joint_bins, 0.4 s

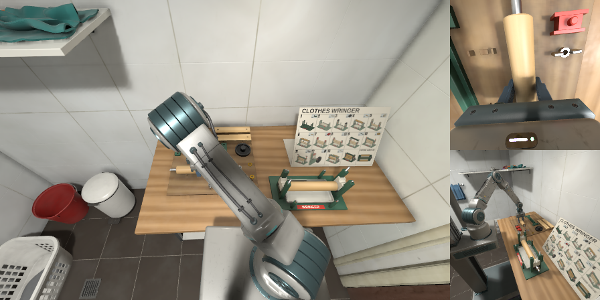R joints -53 53 -23 104 37 31 93, 470 290 807, 1 0 -100, -100 -5 -1, 41. Torso joints 562. Base. Camera -1 152 1567, 62 1 -78, 2 -100 0

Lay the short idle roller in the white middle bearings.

130 111 122 141 122 132 123 72 128 128 128 128
